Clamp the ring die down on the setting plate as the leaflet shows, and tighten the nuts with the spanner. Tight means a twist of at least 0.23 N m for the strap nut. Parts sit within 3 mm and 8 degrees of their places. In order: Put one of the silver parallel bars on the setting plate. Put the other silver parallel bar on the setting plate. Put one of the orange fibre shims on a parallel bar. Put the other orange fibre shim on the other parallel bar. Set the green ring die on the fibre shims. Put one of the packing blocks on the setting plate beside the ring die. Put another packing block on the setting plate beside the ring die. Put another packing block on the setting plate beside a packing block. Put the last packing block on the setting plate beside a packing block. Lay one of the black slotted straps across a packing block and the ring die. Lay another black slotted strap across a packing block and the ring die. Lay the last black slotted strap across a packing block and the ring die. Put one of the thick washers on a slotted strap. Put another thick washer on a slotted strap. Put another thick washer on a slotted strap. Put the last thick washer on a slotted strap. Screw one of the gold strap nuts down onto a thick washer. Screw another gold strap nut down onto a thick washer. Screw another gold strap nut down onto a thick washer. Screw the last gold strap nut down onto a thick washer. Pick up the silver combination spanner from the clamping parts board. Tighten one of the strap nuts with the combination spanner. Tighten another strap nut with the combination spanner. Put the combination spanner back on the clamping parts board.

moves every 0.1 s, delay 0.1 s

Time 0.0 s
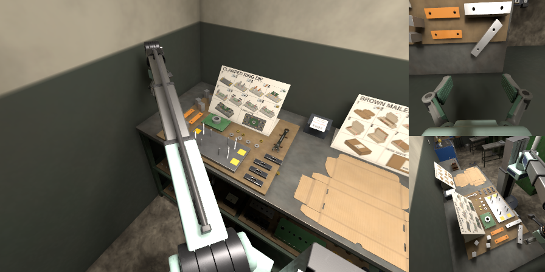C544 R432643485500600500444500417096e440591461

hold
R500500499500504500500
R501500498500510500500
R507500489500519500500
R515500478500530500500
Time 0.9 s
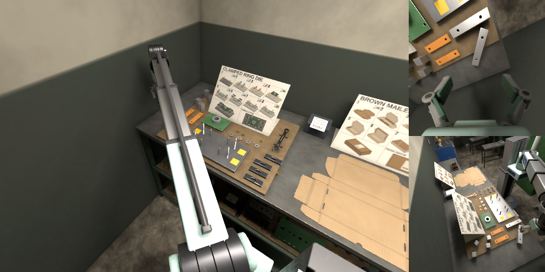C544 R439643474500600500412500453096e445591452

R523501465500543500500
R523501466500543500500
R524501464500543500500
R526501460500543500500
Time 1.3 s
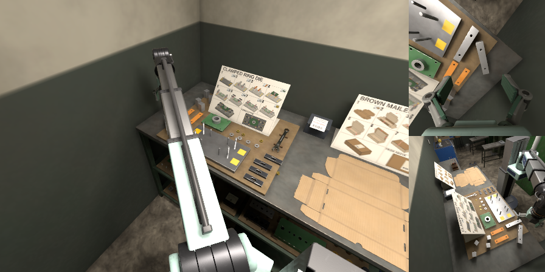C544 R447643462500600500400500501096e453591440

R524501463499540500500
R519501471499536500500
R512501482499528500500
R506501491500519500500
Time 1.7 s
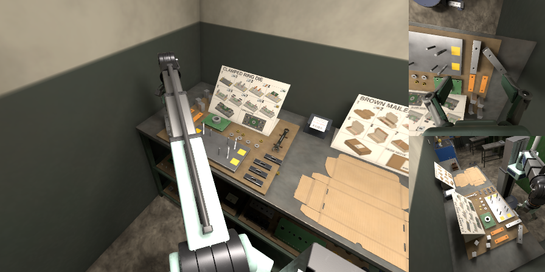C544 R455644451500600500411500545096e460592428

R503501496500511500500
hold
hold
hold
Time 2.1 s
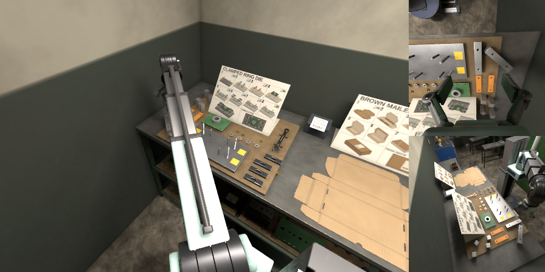C544 R456644450500600500417500556096e462592426

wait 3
R500507501500500500460
R501517503500500500460
R502533506500500500460
R504548509
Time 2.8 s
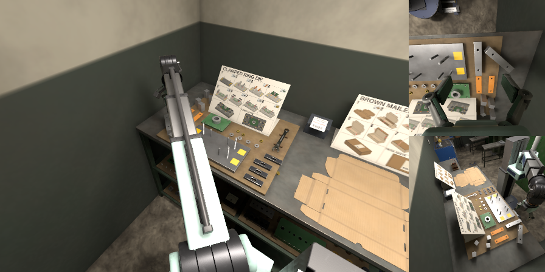C544 R456647450500600500417500556093e462594426

R504557511500500500468
R505559511
R504554509
R503545507
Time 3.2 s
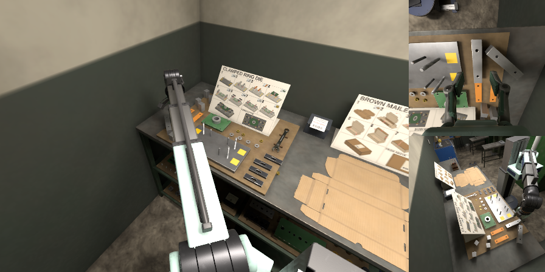C544 R457665454500600500417500556054e463609429

R502533504
R501522502
R501512501
hold
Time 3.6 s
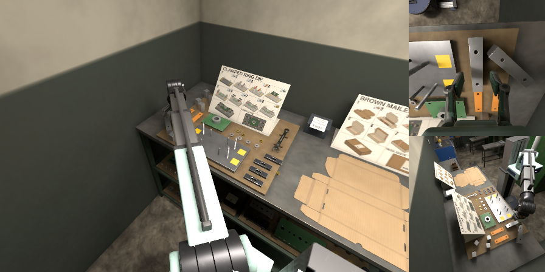C544 R458676455500600500417500556054e464620431

hold
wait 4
R500507500500501500500
R499515500
R499523500501501500500
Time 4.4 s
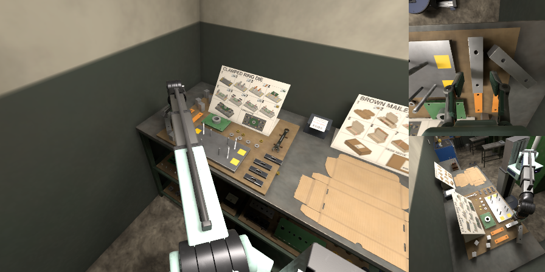C544 R458677455500600500417500557054e464621431

R500526500
R500522500
R500516500
R500510500
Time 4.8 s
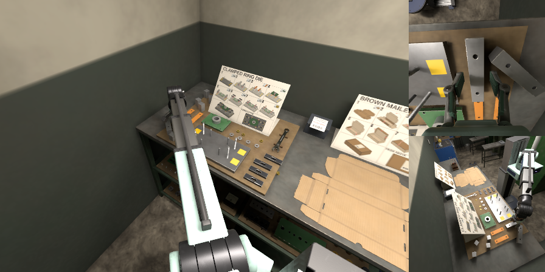C544 R458685455500600501418500557054e464628430

hold
hold
R500500500500500500465
hold
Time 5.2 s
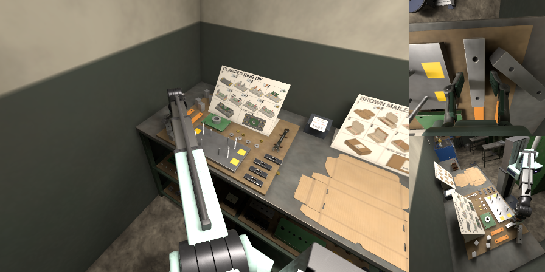C544 R458688455500600501418500557054e464630430

hold
hold
hold
hold
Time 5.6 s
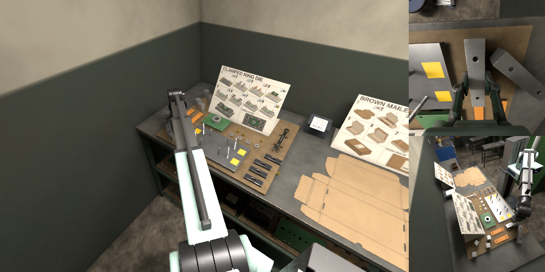C544 R458688455500600501418500557029e464630430

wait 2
R500491500
R501481500
R507463496
R515448491
R526441483
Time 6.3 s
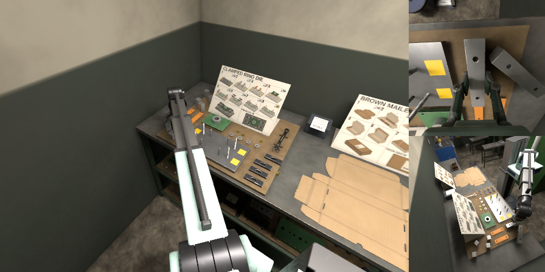C544 R464683460500600500419500558029e469626435

R535444478
R542451474
R547458472
R551466471
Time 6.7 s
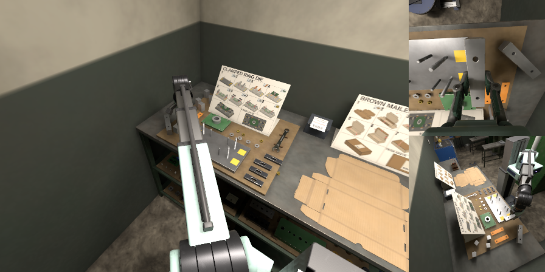C544 R474666454500600501419499558029e478611429

R553473470
R554487471
R551502473
R539517480
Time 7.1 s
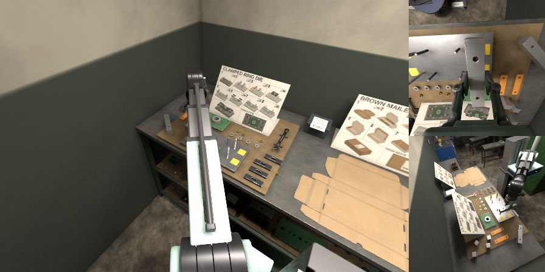C544 R491657445500600501419499558029e493604420

R525525487
R511524494
R504517498
R501507499
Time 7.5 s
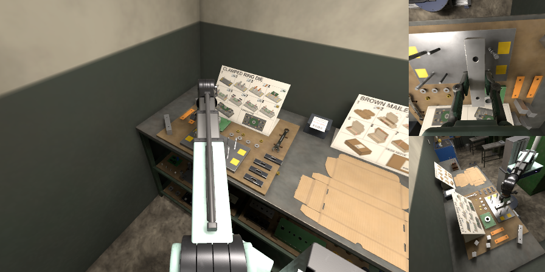C544 R501665439500600501419499558029e501611414

hold
R500497499
hold
hold
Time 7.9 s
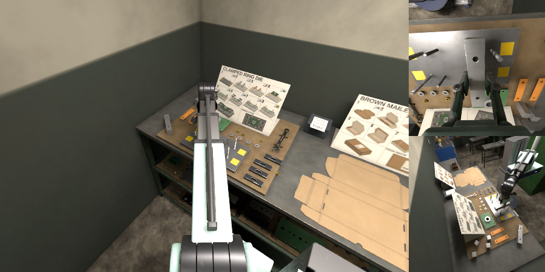C544 R501668439500600501419500558029e502613414

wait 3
R501496500499499500500
R501497500
R501499500
R500500499
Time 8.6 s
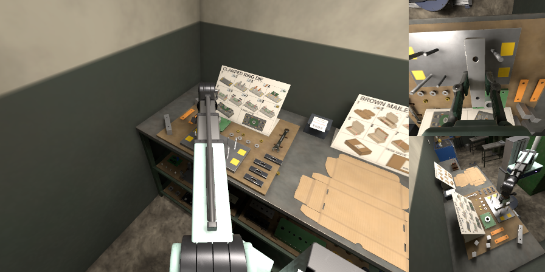C544 R502669439500600500418500558029e502614414

R500501499
R500501499
R500501499
R500499499
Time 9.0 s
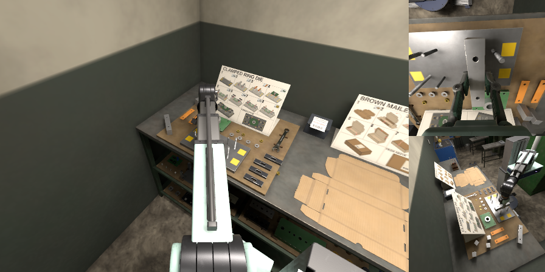C544 R502670439500600500418500558029e502615414

hold
R500496499
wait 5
R500495498
hold
hold
R500501498
R500507498
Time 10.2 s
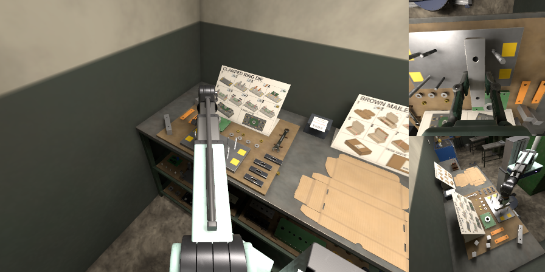C544 R502671439500600500418500558029e502616414

R500515498
R500518498
R500518498
R500514498
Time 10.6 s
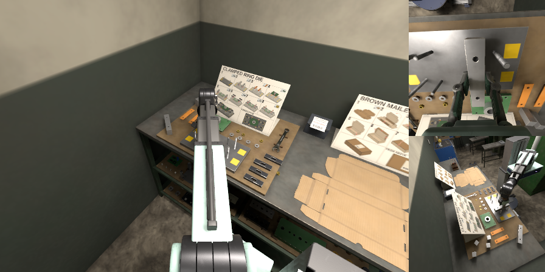C544 R502676439500600500418500558029e502620414

R500510498
R500506498
R500502498
hold
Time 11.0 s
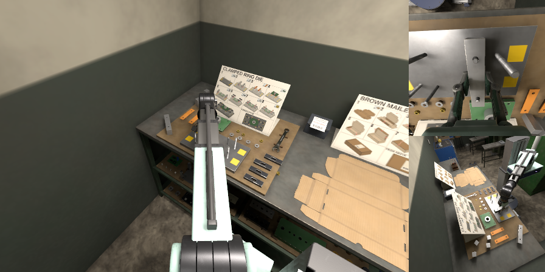C544 R502681439500600500418500558029e502625414

hold
R500496499500500500500
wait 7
R500496499500500500512
R500499499
hold
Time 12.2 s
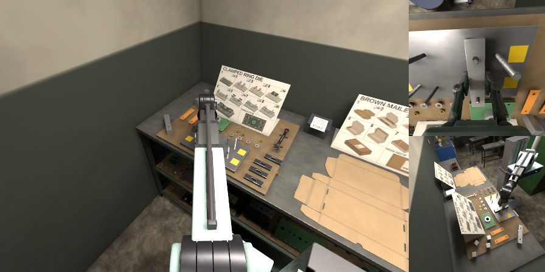C544 R502682439500600500418500558029e502625414

hold
hold
hold
hold
hold
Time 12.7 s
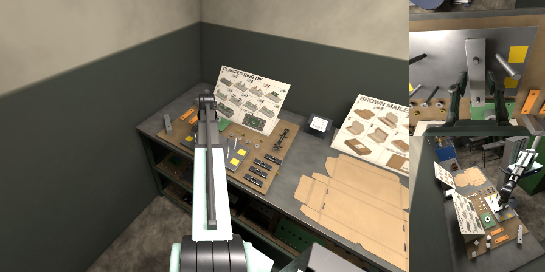C544 R497682434500600500418500557042e497626409

hold
R500501501
R500501501499500500500
hold
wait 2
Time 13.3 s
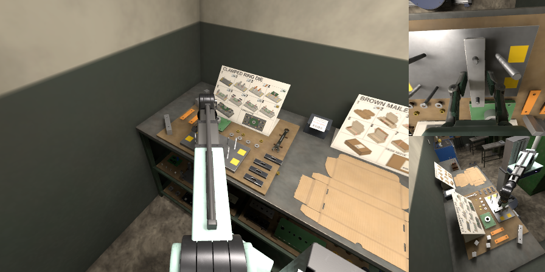C544 R497683434500600500418500557042e497626409

R500490500
R499479501500499500512
R493462505500492500500
R485452511500484500500
R472453521500479500500
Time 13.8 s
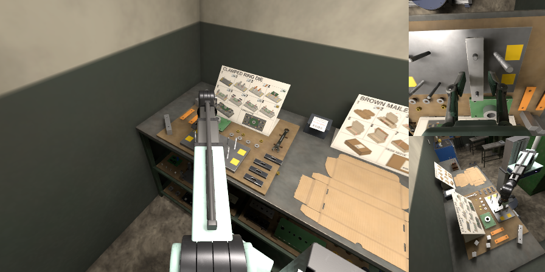C544 R496677435500600500416500555054e497621410

R460462531500477500500
R450475538500477500500
R445485541500478500500
R442495540500479500500
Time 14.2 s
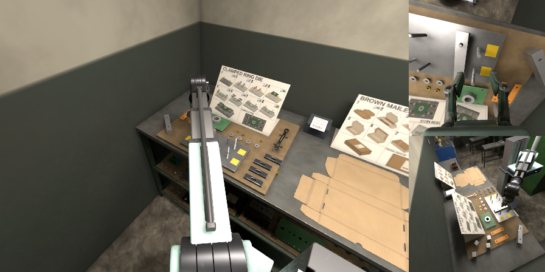C544 R485663443500600500405500533054e487609419

R441503539500479500500
R440511536500478501500
R440517534500478501500
R441522531500480501500
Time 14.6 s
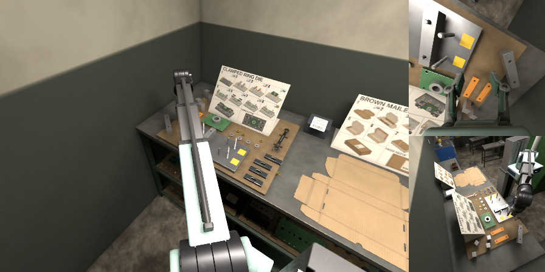C544 R465663456501600500400501508054e470609432

R443525529500482500500
R449527525500483500500
R458525520500484500500
R473521512500488501500
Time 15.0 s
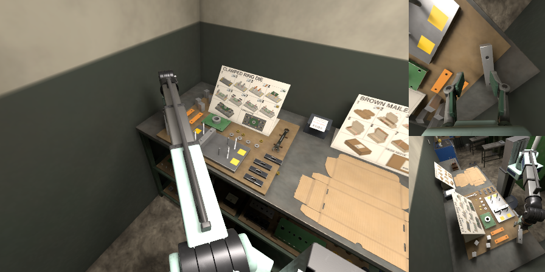C544 R446671466501600499401500486054e453616443

R485516506501492501500
R495509502
hold
hold
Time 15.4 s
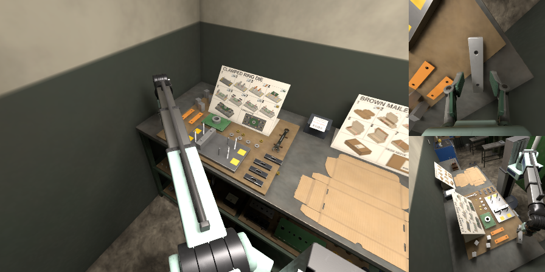C544 R439677469500600500403500475054e447621446

R500501500
hold
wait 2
R500507501
R500514501499500500500
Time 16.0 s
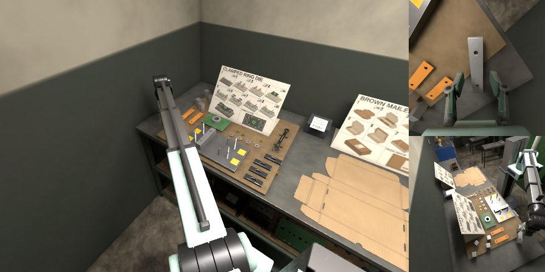C544 R439677469500600500403500475054e447621445

R500522501
R500525500
R500522500
R500517500
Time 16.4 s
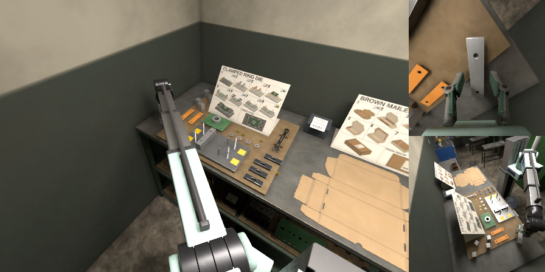C544 R439684469500600499403500475054e447626446

hold
hold
hold
R500500500500500500465
hold
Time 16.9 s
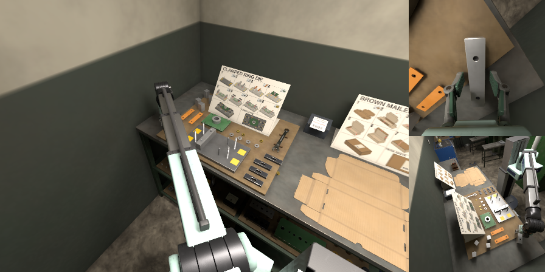C544 R439688470500600499403500475054e447630446

hold
hold
hold
hold
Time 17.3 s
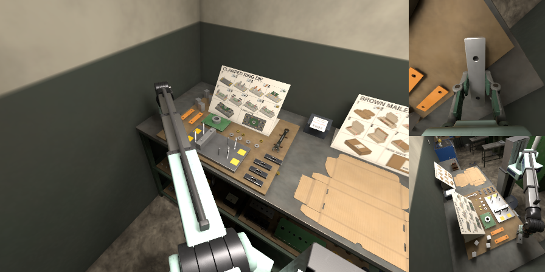C544 R439688470500600499403500475029e447630446

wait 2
R501491499500502500500
R504481496500504500500
R516469485500508500500
R529459473501512500500
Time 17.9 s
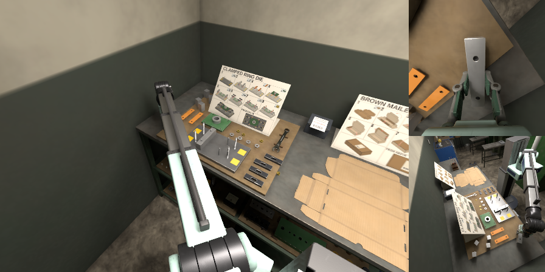C544 R445685475500600499402500479029e452628451

R540455463501514500500
R545457458500514500500
R547461456500515500500
R548464456500515499500
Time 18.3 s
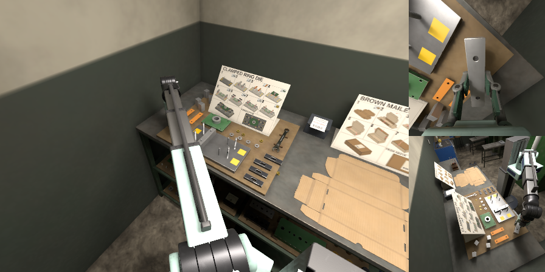C544 R458672463500600500400500494029e462618441

R548466456500516499500
R548466457500516500500
R550470458500517500500
R554475459500517500500
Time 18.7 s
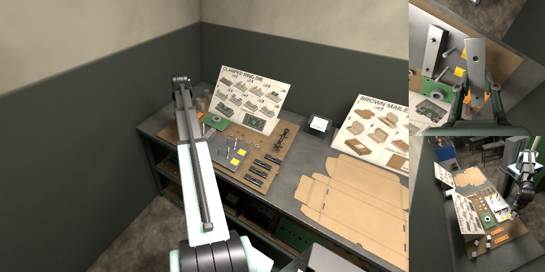C544 R474662449500600500401500513029e476609426

R557483462500517500500
R560489464500517500500
R563497468500517500500
R564504472500517499500
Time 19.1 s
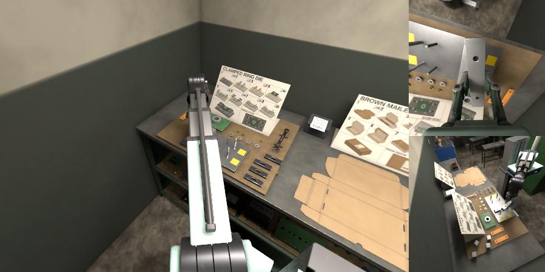C544 R493657436500600500405500532029e492604413

R565509475500515499500
R563512477500514499500
R556513480500513500500
R546513483500512500500
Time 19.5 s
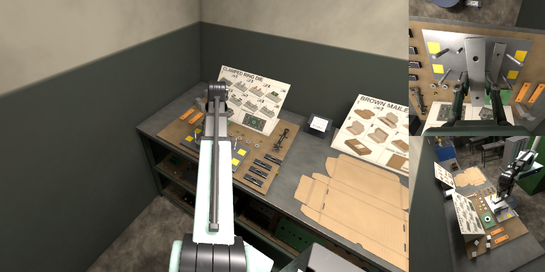C544 R514662428500600500412500548029e510608404

R530512489500509500500
R516510494500506499500
R506506498
hold
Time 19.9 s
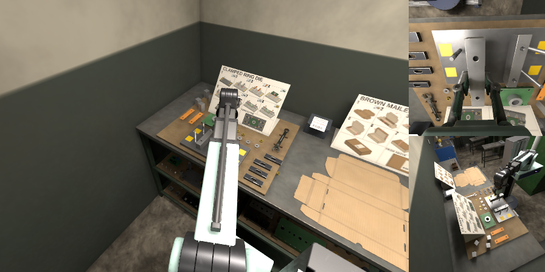C544 R519668419500600500417500556029e516613394

R500497499500501500500
hold
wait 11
R500496498500500501500
R500497498
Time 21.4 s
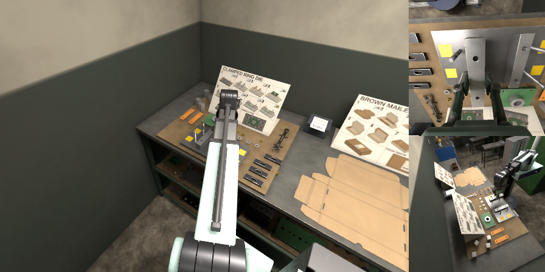C544 R524668424500600500418500558029e520613399

R500499498
R500500499
R500501500
R500501500
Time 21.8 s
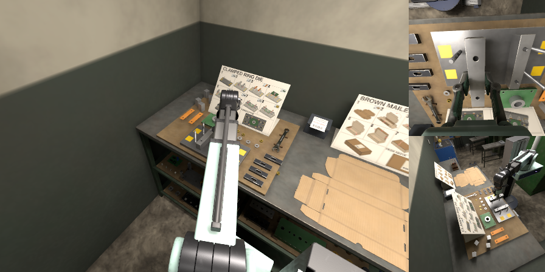C544 R524669424499600500418500558029e521614399

R500501499
R500501499
hold
hold
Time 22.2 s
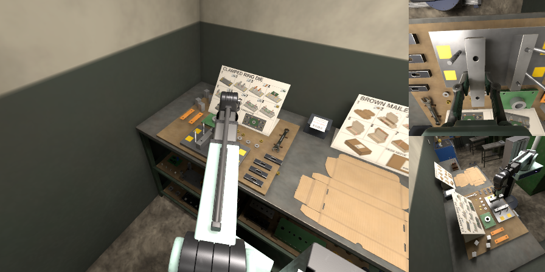C544 R524670424500600500418500558029e521616399

hold
hold
R500501499
R500507499
R500514499
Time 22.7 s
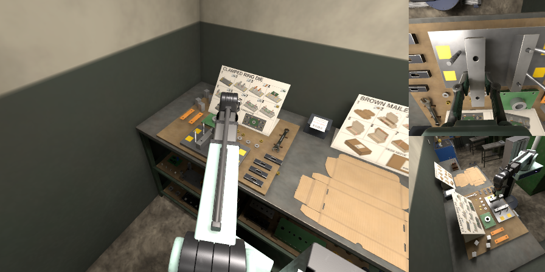C544 R524671424499600500418500558029e521616399

R500518499499500500500
R500517499
R500514499
R500509499
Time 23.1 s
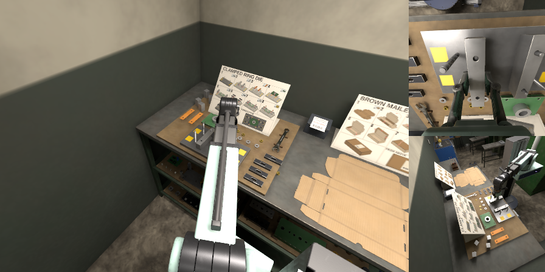C544 R524678424499600500418500558029e521622399

R500505499
R500501499
hold
hold
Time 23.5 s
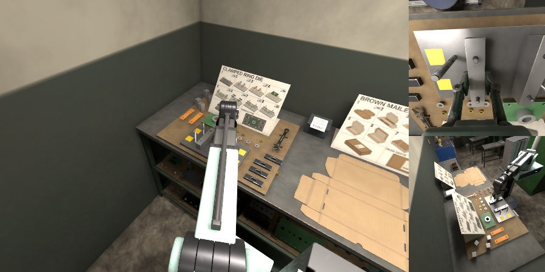C544 R524682424500600499418500558029e521625399

R500500499500500500512
hold
hold
hold
hold
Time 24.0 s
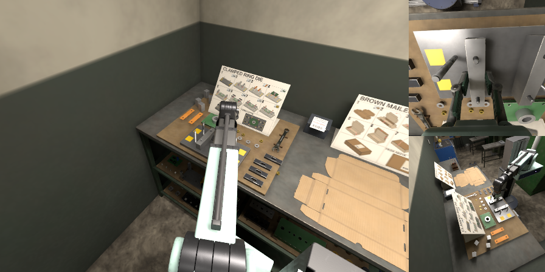C544 R520682419499600500418500557041e516626394

hold
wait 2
R500491500
R499480502500500500506
R498467512
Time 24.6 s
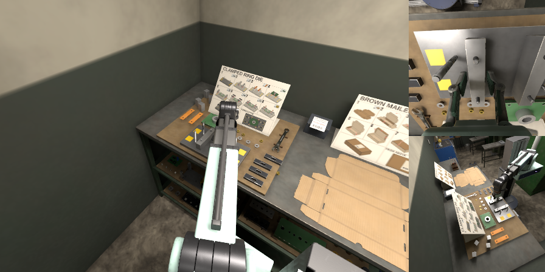C544 R520682419500600500418500557042e516625394

R495460525
R489466541
R482477552
R475491558
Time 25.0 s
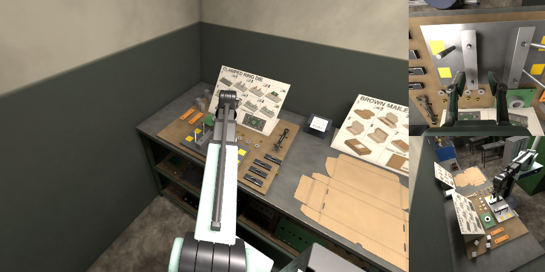C544 R518670425500600500418500557048e515616401

R470501560
R467508559
R465512558
R464514557
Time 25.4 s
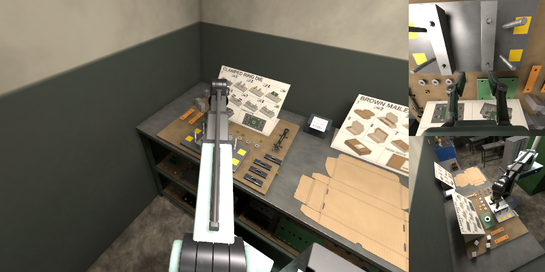C544 R509669445500600499418500557048e508614420

R464515557
R463516556
R463517556
R464517555
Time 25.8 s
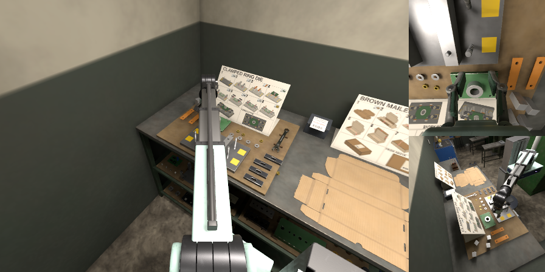C544 R497674464500600499418500557048e497618439

R465516553
R469516547
R474516540
R482515526
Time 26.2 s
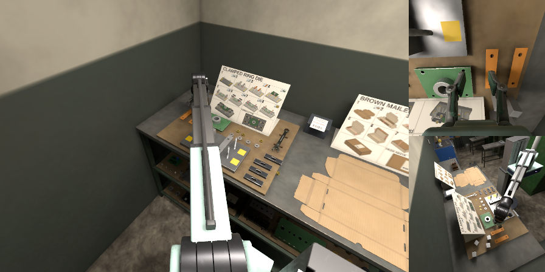C544 R485680481500600499418500557048e487623457

R491513514
R496509505
hold
hold
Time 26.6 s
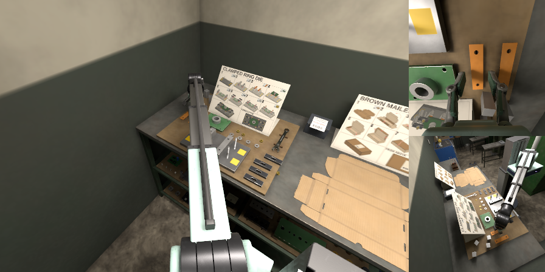C544 R481684488500600499418500557048e483627463

hold
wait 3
R501507500
R501513500
R501517500
